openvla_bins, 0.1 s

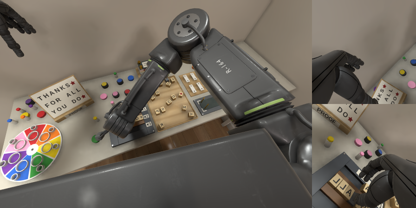R -155 66 539, 2 47 88, -44 -79 43, 32, tips 12 17 104, 20 62 105, 5 62 105, -8 34 53, -19 34 46. L -345 -167 314, 0 48 88, 22 86 -47, 81, tips 13 10 103, 18 -89 104, 3 -90 105, -11 -90 102, -24 -88 86. Base. Head -13 61. Camera 590, 0 -48 -88

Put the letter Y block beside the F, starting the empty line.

147 123 131 128 121 115 100 128 128 128 128 128 128 128 128 128 128 128 128 128 128 128 128 128 128 128 128 128 255 128 128 128 128 128 128 128 128 128 128 128 128 128 128 128 128 128 128 128 128
